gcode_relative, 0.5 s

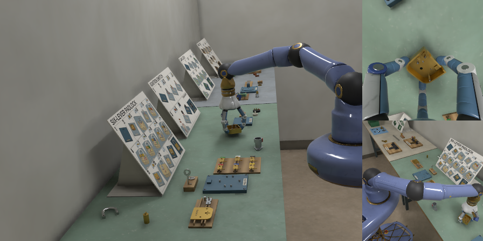R 322 -535 34, -2 0 -100, -24 97 0, 64, tips 0 -40 146, 35 20 146, -35 19 146. Base. Camera 857 1297 617, -16 -95 -27, -98 20 -10

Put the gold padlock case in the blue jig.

G91 G1 X8.3 Y25.1 Z37.3 A0.0 B-0.1 C-16.6 S49.2
